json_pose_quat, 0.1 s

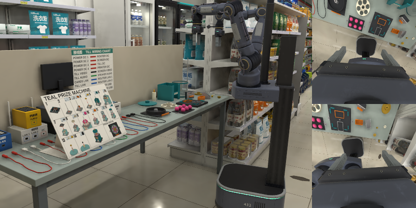R 347 -278 459, 0 0 -100, 0 -100 0, 110. L 437 86 476, 0 0 -100, 0 -100 0, 110. Base. Camera -84 2175 518, 36 -91 -22, -93 -37 1
{"right": {"position": [0.347, -0.278, 0.459], "rotation": [0.001, -1.000, 0.000, 0.001], "gripper": 0.110}, "left": {"position": [0.437, 0.086, 0.476], "rotation": [0.000, -1.000, 0.000, 0.001], "gripper": 0.110}, "base": [0.000, 0.000, 0.000]}

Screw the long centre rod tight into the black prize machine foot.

{"right": {"position": [0.345, -0.279, 0.460], "rotation": [0.000, -1.000, 0.000, 0.000]}, "left": {"position": [0.434, 0.086, 0.477]}, "base": [0.011, 0.001, -0.011]}
